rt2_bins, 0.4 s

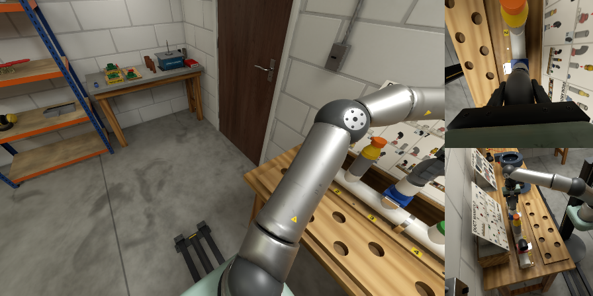R -37 -592 239, 0 0 -100, 2 -100 0, 53. Base. Camera 2 106 646, 62 -39 -68, -54 -84 0

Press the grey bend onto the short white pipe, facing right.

0 127 126 126 129 128 126 155 128 128 128
